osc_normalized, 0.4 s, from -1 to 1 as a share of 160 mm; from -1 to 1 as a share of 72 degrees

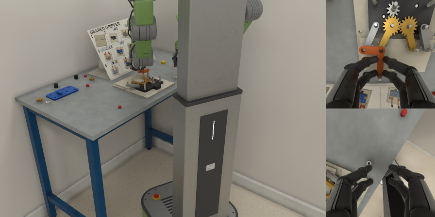R 344 -144 89, 0 0 -100, -59 -81 0, 36, tips 19 -26 147, 18 26 146, -18 26 147, -18 -26 147. L 459 78 65, 0 0 -100, -43 90 0, 8, tips 19 11 145, 18 -12 145, -18 -14 145, -18 11 146. Base. Camera -1185 742 776, 79 -39 -48, -45 -89 -1

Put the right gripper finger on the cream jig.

[0.000, 0.000, 0.000, 0.000, 0.000, 0.000, 0.42, 0.000, 0.000, 0.000, 0.000, 0.000, 0.000, 0.000, 0.000, 0.000, 0.000, 0.000, 0.000, 0.002, 0.000, -0.050, 0.000, 0.000, 0.000, 1.00, 0.000, 0.000, 0.000, 0.000, 0.000, 0.000, 0.000, 0.000, 0.000, 0.000, 0.000, 0.000, 0.000, 0.000, 0.000]
